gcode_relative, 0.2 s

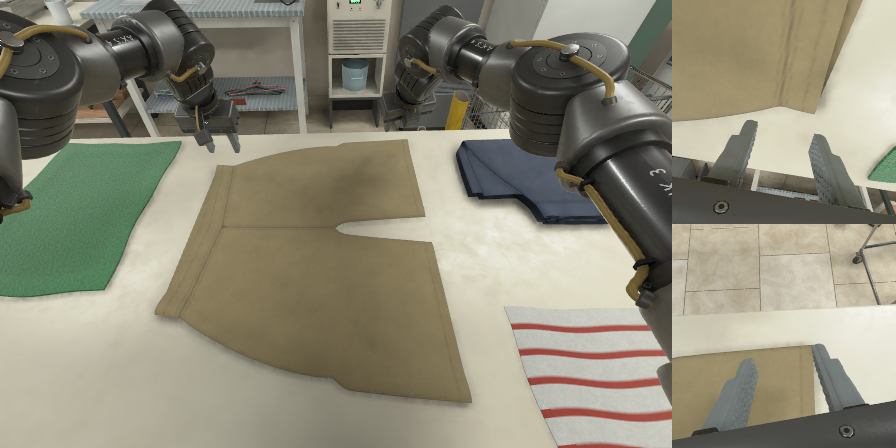R 827 -224 930, 56 -6 -83, 9 -99 13, 50. L 770 195 928, 32 -3 -95, 10 100 0, 48. Base. Head -5 48. Camera 129 -7 1351, 67 -6 -74, -9 -100 0

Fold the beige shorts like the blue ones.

T1 G91 G1 X4.8 Y-1.1 Z-5.3 A3.3 B-1.4 C-5.1 S46.3
T2 G91 G1 X0.6 Y-0.8 Z-4.8 A0.0 B-0.6 C0.0 S48.0
